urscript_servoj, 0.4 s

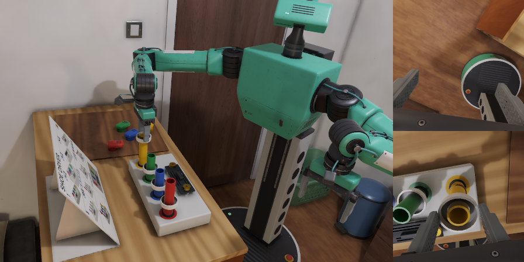R joints 78 54 -76 112 85 -97 75, 537 -270 198, -1 -1 -100, -33 -94 1, 57. L joints 59 73 -42 121 92 -110 45, 453 398 280, 0 0 -100, 0 -100 0, 110. Torso joints 676. Base. Camera 1187 579 833, -65 -58 -49, -71 70 11
servoj([1.3582, 0.9486, -1.3259, 1.9501, 1.4824, -1.6948, 1.3145]) # right
rq_move(124) # right
servoj([1.0358, 1.2687, -0.7356, 2.1144, 1.6011, -1.9265, 0.7849]) # left
rq_move(0) # left
set_torso([0.676])
set_base([0.000, 0.000, 0.0000])

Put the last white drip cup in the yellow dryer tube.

servoj([1.2592, 0.9453, -1.3996, 1.9318, 1.3711, -1.5683, 1.3052]) # right
rq_move(137) # right
servoj([1.0328, 1.2708, -0.7362, 2.1158, 1.5998, -1.9229, 0.7841]) # left
set_torso([0.677])
set_base([0.000, 0.000, 0.0002])
